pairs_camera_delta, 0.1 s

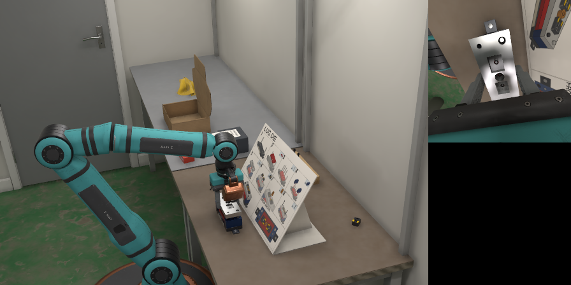R 49 214 1846, 6 89 46, 96 -17 21, 58. Base. Camera 1108, -6 -89 -46

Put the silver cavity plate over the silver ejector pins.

position x=+1 y=+3 z=+2 rotation rx=-0.1 ry=+0.1 rz=+0.0 grip=-10 | base forward=+0 left=+0 turn_left=+0.0
